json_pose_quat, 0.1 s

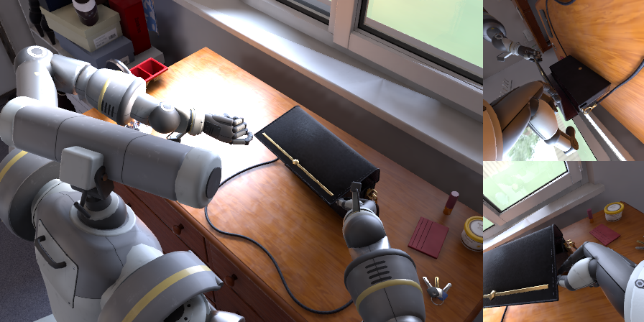R 652 -149 161, 13 87 -48, 86 -34 -39, 0, tips 13 31 105, 13 48 106, 5 37 62, -8 34 56, -18 33 50. L 648 165 179, 94 6 -33, -2 99 12, 33, tips 13 -8 92, 13 -70 92, 5 -36 62, -8 -34 55, -18 -33 50. Camera 71 -494 994, 44 52 -73, 73 -68 -4
{"right": {"position": [0.652, -0.149, 0.161], "rotation": [0.412, -0.762, -0.398, -0.301], "gripper": 0.000, "thumb": [0.013, 0.031, 0.105], "index": [0.013, 0.048, 0.106], "middle": [0.005, 0.037, 0.062], "ring": [-0.008, 0.034, 0.056], "little": [-0.018, 0.033, 0.050]}, "left": {"position": [0.648, 0.165, 0.179], "rotation": [0.577, 0.026, 0.814, 0.056], "gripper": 0.033, "thumb": [0.013, -0.008, 0.092], "index": [0.013, -0.070, 0.092], "middle": [0.005, -0.036, 0.062], "ring": [-0.008, -0.034, 0.055], "little": [-0.018, -0.033, 0.050]}}

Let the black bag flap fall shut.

{"right": {"position": [0.650, -0.146, 0.123], "rotation": [0.400, -0.736, -0.460, -0.293], "thumb": [0.014, 0.031, 0.105], "middle": [0.005, 0.037, 0.063], "ring": [-0.009, 0.034, 0.056]}, "left": {"position": [0.646, 0.169, 0.180], "rotation": [0.577, 0.025, 0.815, 0.056], "index": [0.013, -0.071, 0.093], "little": [-0.018, -0.033, 0.049]}}
